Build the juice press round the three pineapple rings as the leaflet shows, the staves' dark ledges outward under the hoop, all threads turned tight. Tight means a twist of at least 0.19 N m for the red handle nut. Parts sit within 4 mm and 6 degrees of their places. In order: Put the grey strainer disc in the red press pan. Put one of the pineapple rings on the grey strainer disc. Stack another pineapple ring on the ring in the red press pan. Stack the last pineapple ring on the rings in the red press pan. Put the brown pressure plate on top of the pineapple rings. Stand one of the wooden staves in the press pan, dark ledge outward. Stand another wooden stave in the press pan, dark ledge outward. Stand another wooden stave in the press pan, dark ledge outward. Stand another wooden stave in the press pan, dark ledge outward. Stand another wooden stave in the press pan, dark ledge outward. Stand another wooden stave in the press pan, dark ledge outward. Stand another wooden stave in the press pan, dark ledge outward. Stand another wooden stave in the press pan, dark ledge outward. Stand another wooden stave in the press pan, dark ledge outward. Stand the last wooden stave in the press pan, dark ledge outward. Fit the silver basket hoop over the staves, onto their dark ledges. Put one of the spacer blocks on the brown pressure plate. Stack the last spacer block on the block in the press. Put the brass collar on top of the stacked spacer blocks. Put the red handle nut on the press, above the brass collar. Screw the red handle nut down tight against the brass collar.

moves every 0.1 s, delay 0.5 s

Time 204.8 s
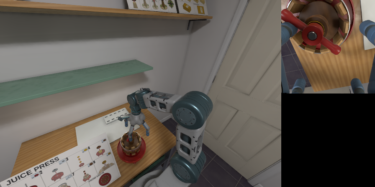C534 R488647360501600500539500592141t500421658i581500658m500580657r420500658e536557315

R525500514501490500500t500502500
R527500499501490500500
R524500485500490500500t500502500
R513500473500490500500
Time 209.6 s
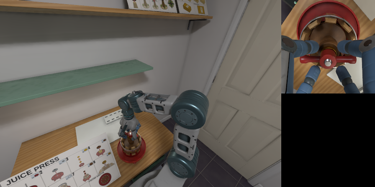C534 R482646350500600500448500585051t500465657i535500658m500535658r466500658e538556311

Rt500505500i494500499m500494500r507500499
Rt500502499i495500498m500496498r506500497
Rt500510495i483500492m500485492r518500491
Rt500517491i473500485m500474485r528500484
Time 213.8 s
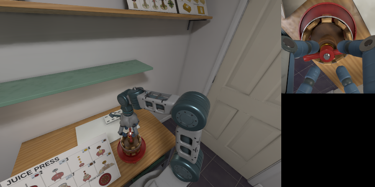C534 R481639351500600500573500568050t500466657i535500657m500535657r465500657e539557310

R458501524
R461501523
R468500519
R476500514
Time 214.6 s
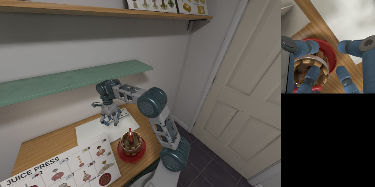C534 R449636369501600499573500569050t500466657i535500657m500535657r465500657e511564330

hold
hold
hold
hold
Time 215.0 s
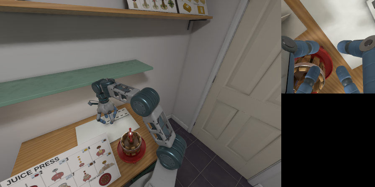C534 R443636372500600500573500568050t500466657i535500657m500535657r465500657e504567334

hold
hold
hold
hold
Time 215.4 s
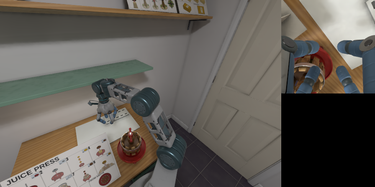C534 R443636372500600500573500569050t500466657i535500657m500535657r465500657e504567333

hold
hold
hold
hold
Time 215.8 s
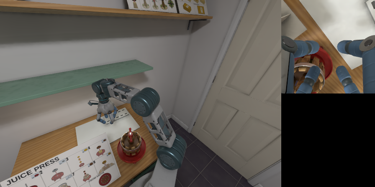C534 R443636372500600500573500569050t500466657i535500657m500535657r465500657e504567333

done
